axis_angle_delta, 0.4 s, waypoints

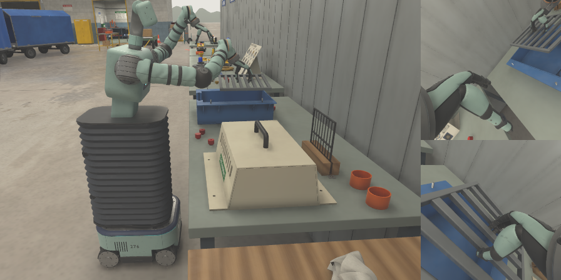R 603 91 209, 1 8 -100, 100 0 1, 43, tips 13 11 104, 18 67 105, 3 67 106. L 398 455 381, 1 -1 -100, -100 8 -1, 81, tips 13 10 103, 18 -89 104, 3 -90 105. Base. Camera 407 -1505 507, 1 93 -37, 100 -2 -2

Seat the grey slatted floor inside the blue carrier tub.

right position: 0.2 -0.4 0.0; rotation: 0.92 0.38 -0.05 0.2; gripper: 2.8; thumb: 0.1 2.2 -0.5; index: 0.0 -1.3 -0.2; middle: 0.0 -1.0 -0.2
left position: 0.3 -0.4 0.1; rotation: 0.95 0.29 -0.07 0.3
base: -3.1 1.9 2.6
